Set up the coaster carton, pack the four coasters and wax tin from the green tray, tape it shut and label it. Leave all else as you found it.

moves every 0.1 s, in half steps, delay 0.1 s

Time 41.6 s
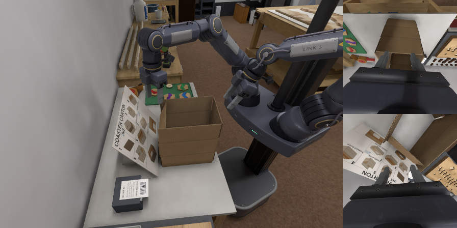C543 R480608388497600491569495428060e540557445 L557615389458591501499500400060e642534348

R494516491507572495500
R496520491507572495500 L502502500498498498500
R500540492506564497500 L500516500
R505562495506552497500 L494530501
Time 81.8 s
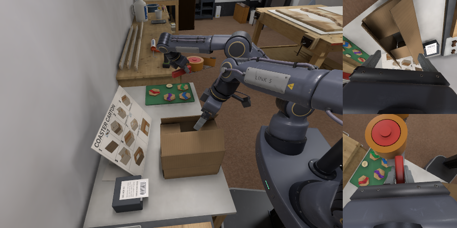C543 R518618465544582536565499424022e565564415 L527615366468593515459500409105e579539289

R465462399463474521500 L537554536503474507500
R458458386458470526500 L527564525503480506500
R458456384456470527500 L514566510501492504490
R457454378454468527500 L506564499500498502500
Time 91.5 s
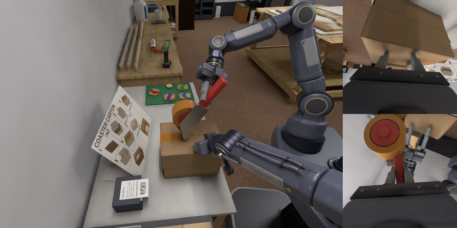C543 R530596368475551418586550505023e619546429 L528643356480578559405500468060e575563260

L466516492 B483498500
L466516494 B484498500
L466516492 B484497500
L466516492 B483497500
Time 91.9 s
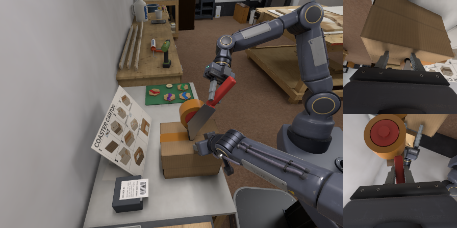C543 R538596368475551418586550505023e627546429 L528643356480578560405500469060e579567261

L466516494 B483497500
L466516494 B484497500
L471516495 B485498500
L471516495 B485498500
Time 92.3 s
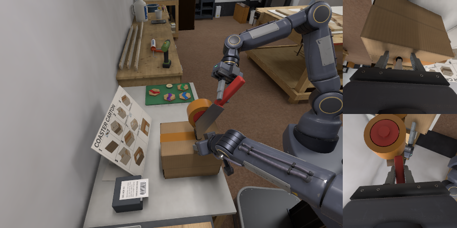C543 R545596369475551418586550505023e634546430 L528643356480578560405500469060e583571262

L470516493 B485498500
L470516493 B485497500
L472516493 B486497500
L477516494 B488498500
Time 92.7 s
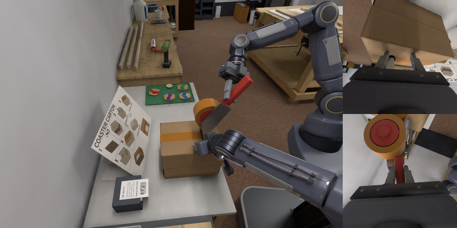C543 R552596369475551418586550505023e641546430 L528643356480578560405500469060e588575264

L477516496 B488499500
L479516496 B489498500
L480516494 B490498500
L481516495 B490498500
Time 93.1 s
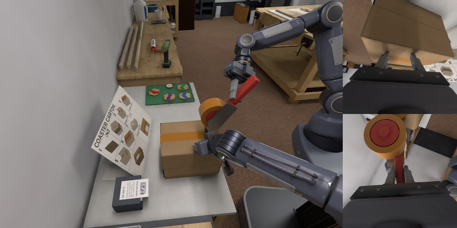C543 R557596369475551418586550505023e646546431 L528643356480578560405500469060e591578265

L483516495 B491499500
L487516496 B493499500
L489516496 B494499500
L491516496 B495499500
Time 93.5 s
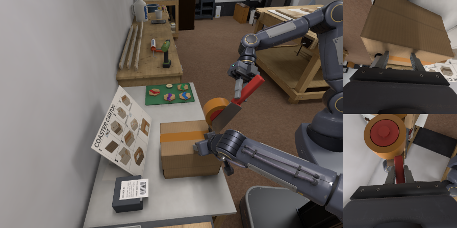C543 R561596370475551418586550505023e650546431 L528643356480578560405500469060e593580267

L495516497 B496499500
L497516496 B497500500
L499516496
hold
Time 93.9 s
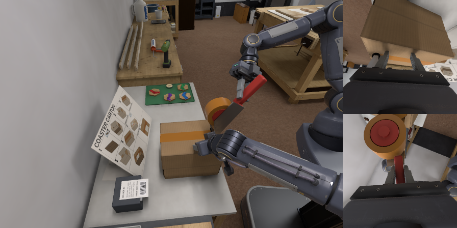C543 R563596370475551418586550505023e652546431 L528643356480578560405500469060e595580267

hold
R511502502501500504500 L500508500498500498500
R521506502501500508500 L500518500498498498500
R535514504502500510500 L500520498
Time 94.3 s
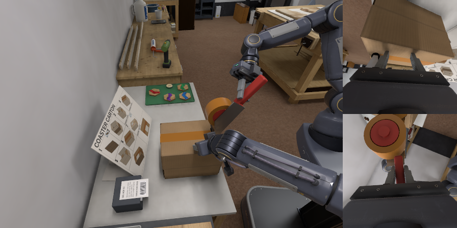C543 R563596370474551418585552505022e653546431 L528643356480578560405500469059e595581268

R546522506500498512500 L499520496496498499500
R548524505500498510500
R542522504501500508500
R535518502501500506500
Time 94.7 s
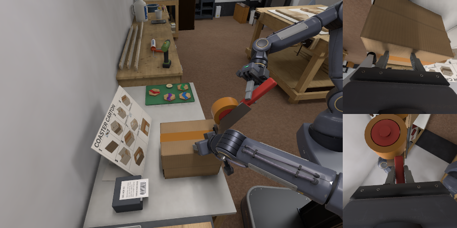C543 R572599371468547418578563505022e662543431 L528643357480578560405500468059e594581268

R531514502501500506500
R529512503501498506500
R529512501501498508500
R531512500500500510500
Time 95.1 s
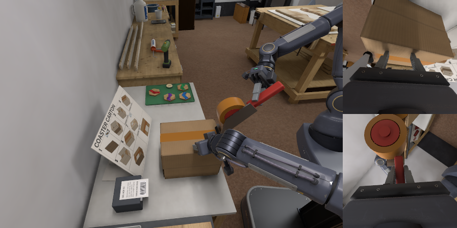C543 R578602372463543418571570505022e668541429 L528643357480578560405500468059e594581268

R529512501500500510500
R520508500500500510500
R514504501500500510500
R510506500500498508500e504504509
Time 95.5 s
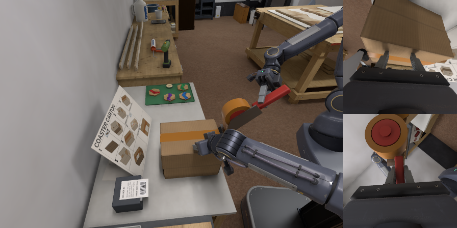C543 R584605372460541418567574505022e673539426 L528643357480578560405500468059e594581268

R510510498499498506500e504516534
R510506500498500509500e513526548
R514508501496500513500e523544569
R521514502497500517500e525562587
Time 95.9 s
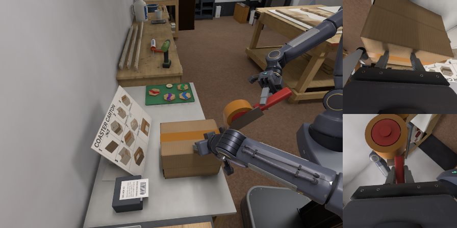C543 R586607372459539417563577505022e675542432 L528643357480578560405500468059e594580268

R523518502497500519500e526574593
R525520501499500518500e523586587
R524522499499498518500e521588577
R522524500497498519500e518590572
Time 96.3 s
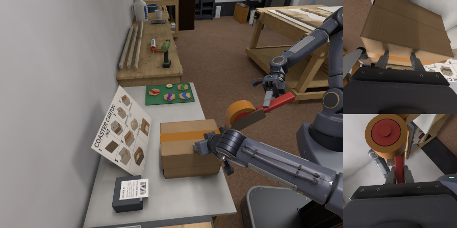C543 R591611372455533417554584504022e680557451 L528643357480578560405500468059e594581268

R520522500497500517500e515586558
R516524501499500516500e513582548
R514524499499498516500e510584543
R512526500499500516500e509584537
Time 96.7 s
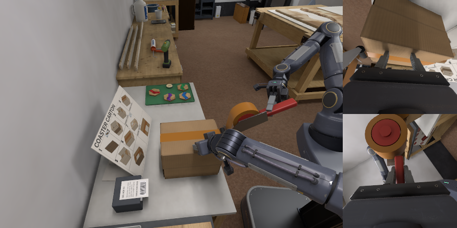C543 R595617373451526417543590503022e684575464 L528643357480578560405500468059e594581268

R514526497499500516500e510582531
R514524497497500517500e511582524
R512524498497500517500e512580520
R510524500499500516500e513576514
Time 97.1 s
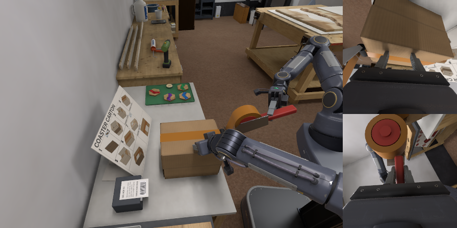C543 R598623373449520416533594502022e686593470 L528643357480578560405500468059e594581268

R510520498499500514500e512560508
R508512499500500510500e511544504
R502504500e504526501
R496500499499500504500e498518502
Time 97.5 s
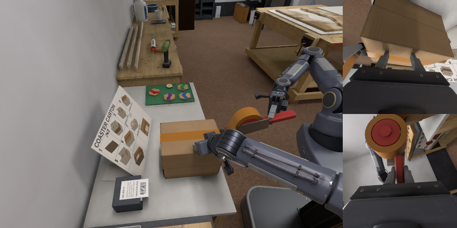C543 R599628373447515416525597502022e688606472 L528643357480578560405500468059e594581268

R491498498499500506500e492522501
R487496498e488518502
R486496499500500508500e488522502
R487496498e490524502
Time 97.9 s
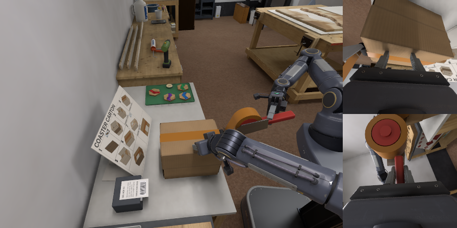C543 R598628373448515416524597502022e687607473 L528643357479578559405500468059e594581268

R491496498e494526501
Re496520501
Re498518500
Re500520500
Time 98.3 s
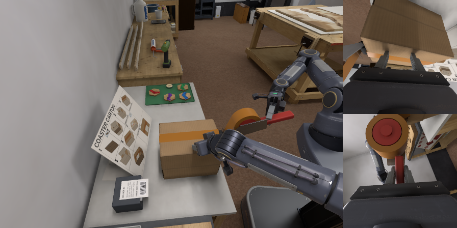C543 R598628373448514416524597502023e686608473 L527643356479578560406500467059e594580268

hold
hold
R494500499
R494508499
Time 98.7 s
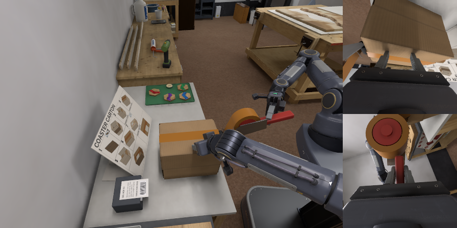C543 R597628373448514416524597502023e686609473 L527643356479578560406500467059e595581268

R494520499500502510500e501548504
R494526501e502560502 Le497504505
R494522501500504510500e504558497
R492514500e502540500
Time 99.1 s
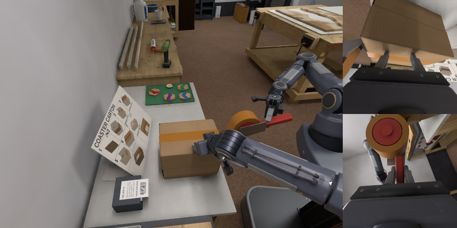C543 R598632373448514416523597502023e686615473 L527643356479578560406499467059e594581268

R486500501501502504500e490512500
R480484500501502496500e478482502
R469466498501502486500e466444502
R461456497502504477500e454424494
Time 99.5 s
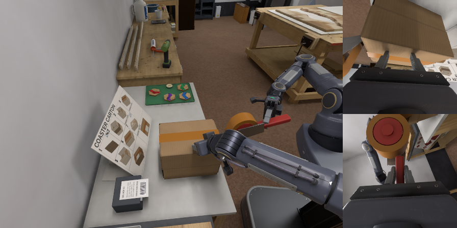C543 R596633373449516416526596502023e684614473 L527643356479578559406499467059e594581268

R457452498503504473500e455410486
R458448496503502473500e457404478
R460446495503502473500e462408471
R460446495501502471500
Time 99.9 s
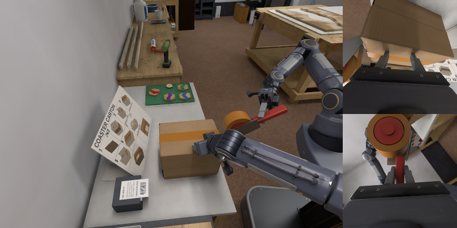C543 R588624372454530416550587505024e675592470 L527643356479578560406500467059e595581268

R462454495499502476500
R464462495500502480500
R466468494501502484500e467450466
R467472496501502486500e467458467
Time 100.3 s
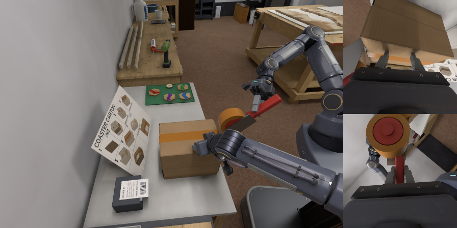C543 R580615372463542417569572505023e666575462 L527643356479578560406500467059e595581268

R473478497501502494500e476480482
R481484497500502500500e484496493
R487490498e494502499
R494494499e500504502
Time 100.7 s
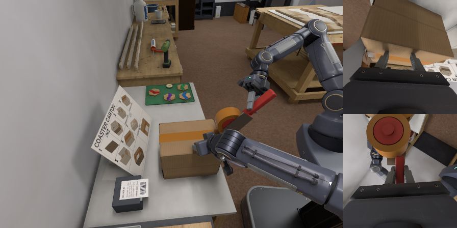C543 R575611371469547418577563507024e661568457 L527643356479578560406500467059e595581268

R502498502500502508500e507506505
R513500502499502506500 L507516497
R531502502500502502500 L507502493
R541492502501500494500 L509480484
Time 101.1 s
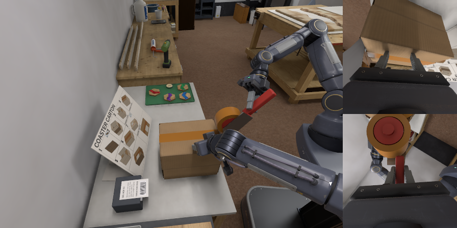C543 R576611371468547418577563506024e662568457 L527643356479578559406500467059e595581268

R516454499501500484500 L518448464
R483414495501500473500 L526424442
R462394493502500469500 L534426420
R454396492503500471500 L537440418
